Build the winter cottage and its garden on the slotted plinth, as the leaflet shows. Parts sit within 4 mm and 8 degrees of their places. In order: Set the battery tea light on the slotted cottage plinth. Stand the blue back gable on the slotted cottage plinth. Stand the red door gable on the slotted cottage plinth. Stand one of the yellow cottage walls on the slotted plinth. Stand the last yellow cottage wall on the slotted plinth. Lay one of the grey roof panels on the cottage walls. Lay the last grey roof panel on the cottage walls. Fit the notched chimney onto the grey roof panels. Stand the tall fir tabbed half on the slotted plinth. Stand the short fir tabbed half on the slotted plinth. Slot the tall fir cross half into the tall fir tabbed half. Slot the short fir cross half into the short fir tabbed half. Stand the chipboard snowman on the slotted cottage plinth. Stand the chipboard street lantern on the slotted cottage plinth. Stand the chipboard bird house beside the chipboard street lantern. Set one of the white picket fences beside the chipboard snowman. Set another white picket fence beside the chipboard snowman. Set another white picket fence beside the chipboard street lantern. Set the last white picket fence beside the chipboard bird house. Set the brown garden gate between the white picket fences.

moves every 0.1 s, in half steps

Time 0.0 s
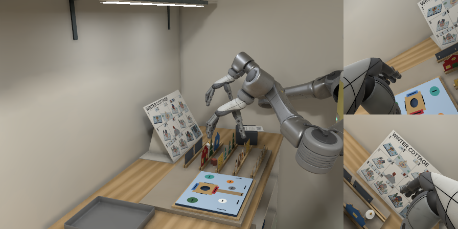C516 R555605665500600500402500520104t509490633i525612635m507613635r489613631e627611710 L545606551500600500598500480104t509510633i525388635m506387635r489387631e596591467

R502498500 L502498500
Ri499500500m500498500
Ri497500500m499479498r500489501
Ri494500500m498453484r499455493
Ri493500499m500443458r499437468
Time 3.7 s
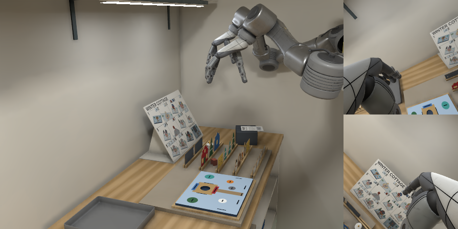C516 R555553665500600500402500520074t509490633i517612634m507547580r489543572e627558710 L545554551500600500598500480104t509510633i525388635m506387635r489387631e596539467

hold
L500496500
hold
hold
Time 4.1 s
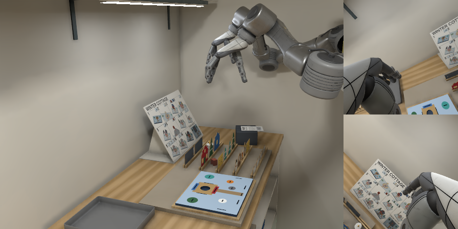C516 R555553665500600500402500520074t509490633i517612634m507547580r489543572e627559710 L545554551500600500598500480104t509510633i525388635m506387635r489387631e596539467

hold
R502494500t501505501i500491502e501490504
R502492500t501509501i499488502e502484508
Rt502511501i500486501e501488506
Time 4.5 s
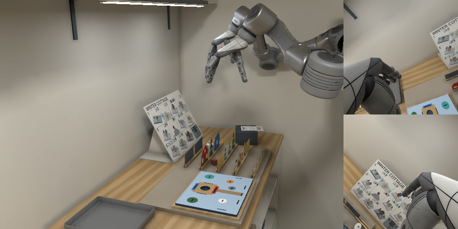C516 R554553665500600500402500520064t510495634i516604636m507547580r489543572e627557711 L545554551500600500598500480104t509510633i525388635m506387635r489387631e596539467

Rt502510500i500489500
Rt502509500i500490500
Rt502509500i500491500
Rt502510500i500490500
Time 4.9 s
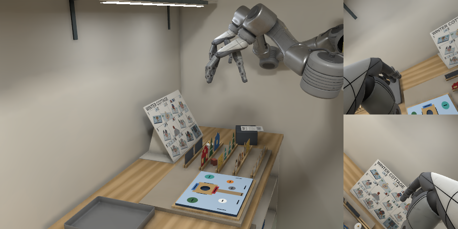C516 R555552665500600500402500520045t512508634i516590636m507547580r489543572e628556711 L545554551500600500598500480104t509510633i525388635m506387635r489387631e596539467

Rt502510500i500495500
R504496501t502509500i500496500
R506496501t500501500i500495500
Rt500512498i501483497m500500497r500501497
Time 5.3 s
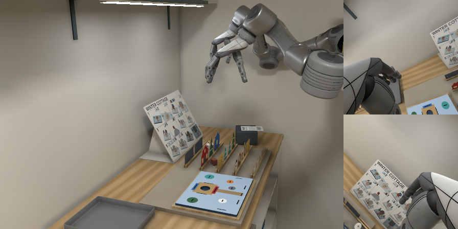C516 R555552665500600500402500520031t513518634i516583636m507547580r489543572e628556711 L545554551500600500598500480104t509510633i525388635m506387635r489387631e596539467

Rt500499500i500498500m500501500r501500500
Rt500501500m500500501
Ri499507501r500500501
B500502500
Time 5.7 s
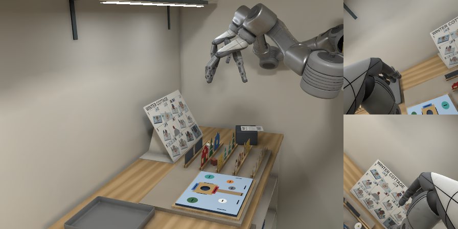C516 R555552665500600500402500520027t514520634i516580636m507547580r490543571e628556711 L545554551500600500598500480104t509510633i525388635m506387635r489387631e596539467

B501508501
B501516501
B502525502
B503533503
